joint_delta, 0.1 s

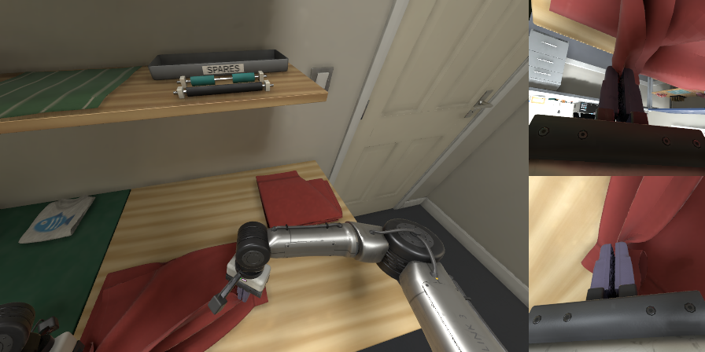R joints 76 15 -89 109 94 -82 -62, 355 50 66, -31 14 -94, 42 91 0, 3. L joints 89 101 -108 140 107 -87 -109, 184 373 81, -43 -31 -85, 58 -82 0, 4. Torso joints 334. Base. Head 0 45. Camera 241 0 606, 71 0 -71, 0 -100 0

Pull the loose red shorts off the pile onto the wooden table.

R499501499501498500500502 L497500498500496502500502
